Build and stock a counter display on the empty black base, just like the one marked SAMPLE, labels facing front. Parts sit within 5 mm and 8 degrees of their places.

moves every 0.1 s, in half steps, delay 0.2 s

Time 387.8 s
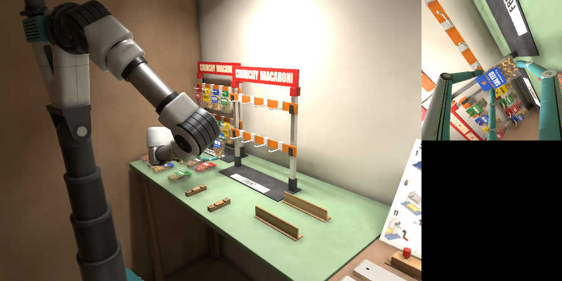C518 R501602556576529558436546561075t500471700i562535700m474517700e486554439

R535498467
R538500464
R532500473501502499500
R524500482
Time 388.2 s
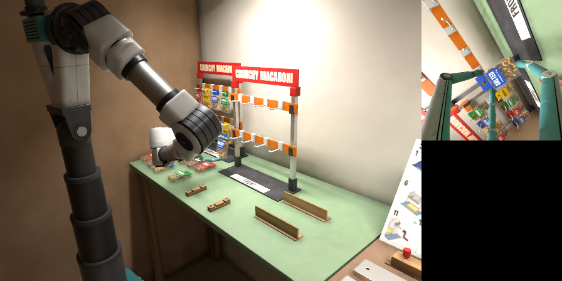C518 R505602553576530558436546561075t500471700i562535700m474517700e488552437

R517500493
R510502501501500499500
R509504505503500497500
R510506509505500494500
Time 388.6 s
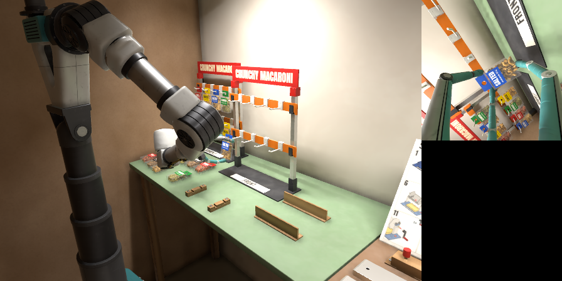C518 R510603550576529558436546562075t500471700i562535700m474517700e489549433

R513510512508500491500
R516514515509500487500
R518516516512500484500
R522514517513500482500
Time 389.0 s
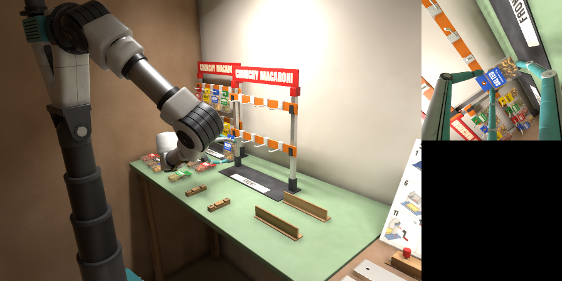C518 R512604551577525558438546563075t500471700i562535700m474517700e489549434

R522512520513500482500
R524510518513498482500
R519510517512498484500
R515510513510498485500
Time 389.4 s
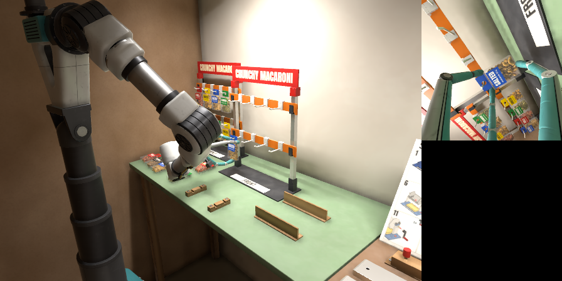C518 R516606554579513559442548566075t500471700i562535700m474517700e487553438

R508506509
hold
hold
hold
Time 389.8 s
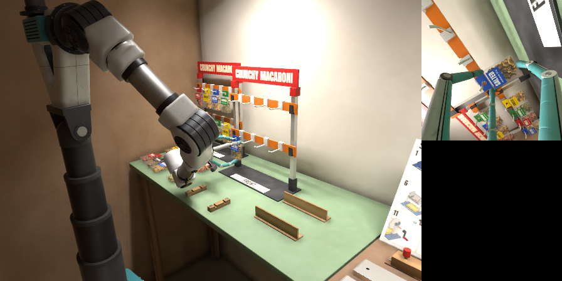C518 R519607557579504561445548569075t500471700i562535700m474517700e486555442

hold
Rt500494500i505503500m494503500
hold
Rt500493500i506504499m494504500
Rt500493500i503502499m497501500
Rt500496500i500501500
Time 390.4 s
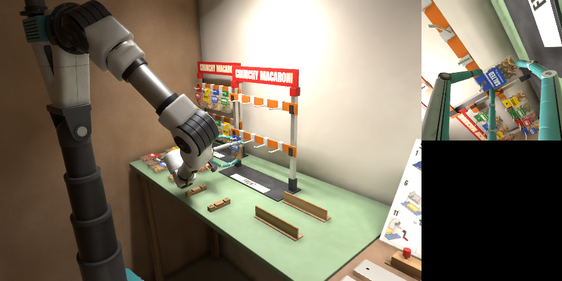C518 R519607557579504561445548569083t500467700i565537700m470519700e486555442

Rt500499500i498500500m500499500
Rt500501500
hold
hold
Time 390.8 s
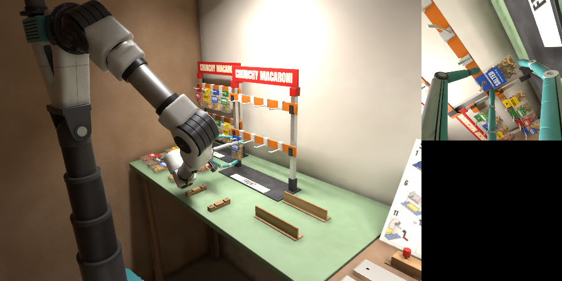C518 R519607557579504561445548569091t500461700i567539700m467520700e486555442

R482498487e501496496
R466496475e498496487
R450494463e493498478
R441492458e490500472
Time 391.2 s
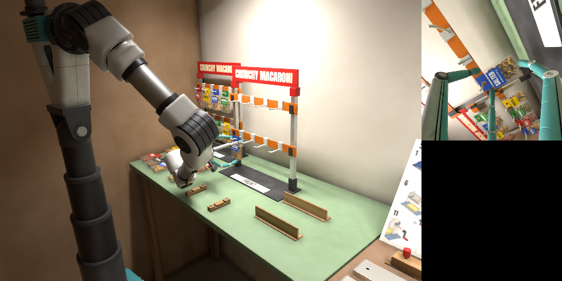C518 R518607556579504561445548569089t500462700i566538700m467520700e486555442

R440492462497500503500e490498472
R445490472492502509500e494496473
R451494486484502518500
R453496498478500528500
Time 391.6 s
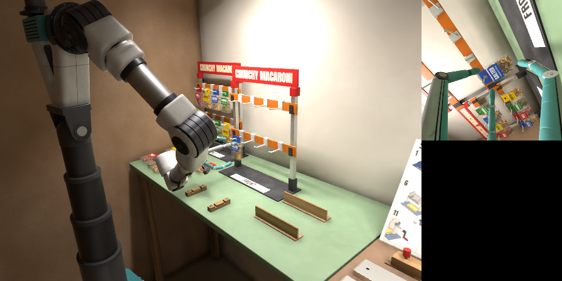C518 R510606550579505561445548568089t500462700i566538700m467520700e484555438

R451498510468500541500
R446500521459500552500
R444504536454500561500e518490519
R445508547449498567500e524492545
